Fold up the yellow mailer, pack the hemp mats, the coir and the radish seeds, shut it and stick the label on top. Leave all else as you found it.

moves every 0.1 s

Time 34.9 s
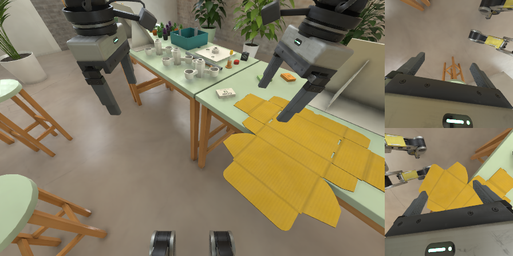C547 R545550315483599500501500600110e613502272 L462550321500600500498500400110e400499284 E500548

B528498418
B528498418
B528498418
B528498418
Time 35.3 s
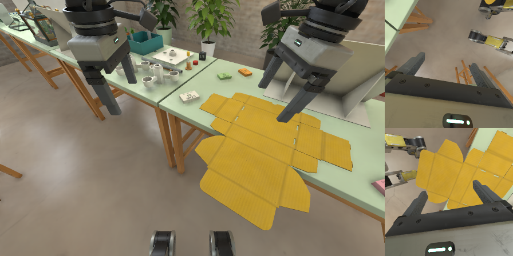C547 R545550315483599500501500600110e613502272 L462550321500600500498500400110e400499284 E500548

B528498420
B527498422
B526498425
B525498428
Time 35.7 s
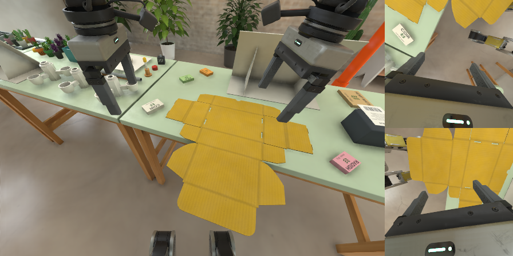C547 R545550315483598500501500600110e613502272 L462550321500600500498500400110e400499284 E500548

B523498433
B521499437
B520499443
B518499449
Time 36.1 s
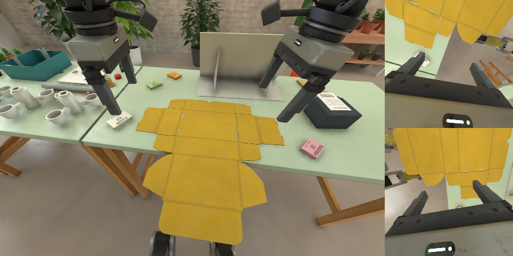C547 R545550315483598500501500600110e613502272 L462550321500600500498500400110e400499284 E500548

L499500500 B516499455
B513500461
R499499500 B511500469
B508500476
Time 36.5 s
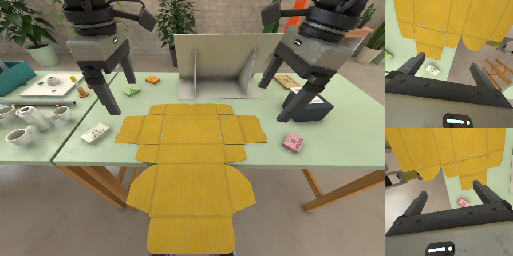C547 R545550315483598500501500600110e613502272 L462550321500600500498500400110e400499284 E500548

B505500484
R499500500 L499500499 B503500491
hold
hold
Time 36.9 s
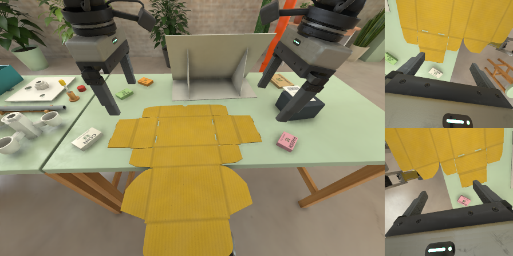C547 R545550315483599500501500600110e612502272 L461550320500600500498500400110e399499284 E500548

hold
hold
hold
R481514504500500503495 L503513516
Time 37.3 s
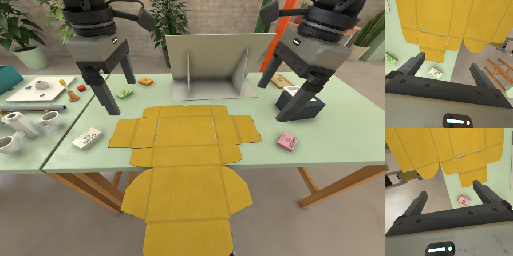C547 R544550315482598500501500600110e612502272 L462550321500600500498500400110e399499284 E500548

R461528508500499506490 L506527531499499499500
R454535510499499507500 L507533538
R455533510500499507495 L506532537499499499500
R455533509500499507500e475510527 L507531537
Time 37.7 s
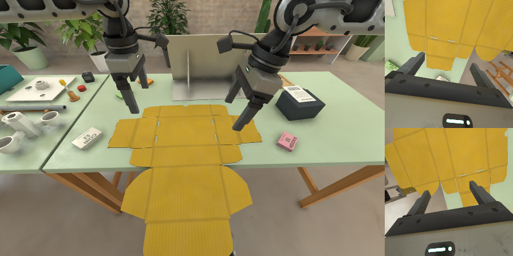C547 R524565319473596499499501600095e604505284 L465564337501600498500498400110e406505292 E500548

R455533510500499507495e473511526 L507532538500499499500
R455533510501499508500e471514525 L507532537500499499500
R454533509501500508495 L507531537500499499500
R455533509500500508500 L507531537500499499500
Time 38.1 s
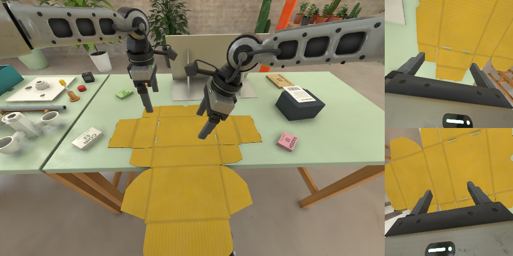C547 R505580323463593499498501600085e591511295 L468578353503600497501497400110e417514301 E500548

R455532510500499508495 L507531537499499500500
R456531510500499507500 L507530536500499500500
R459530509501499506500 L507528534500499499500
R473520506501500505500 L504519523
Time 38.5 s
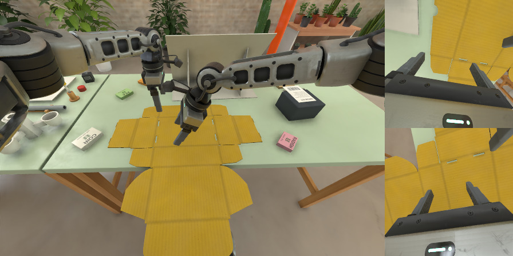C547 R487593327454589498496501600080e577522303 L471591368504600495503495400110e434525307 E500548

R490507503
hold
hold
R500500500
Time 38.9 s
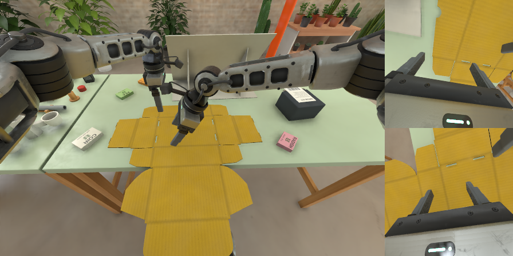C547 R486593328453588499497500600080e576524304 L471591369504600496503495400110e437527307 E500548

L500500501
hold
hold
hold
R501517501 L501510500
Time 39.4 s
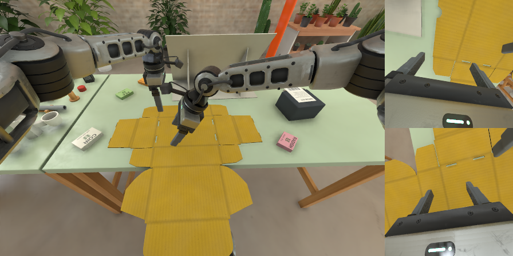C547 R486593328453588499497500600080e576524304 L471591369504600496503496400110e437527307 E500548

R502533502500499500500 L501520500500499500500
R502532502 L501523501
R500522501 L501518501
R500511502 L501515499
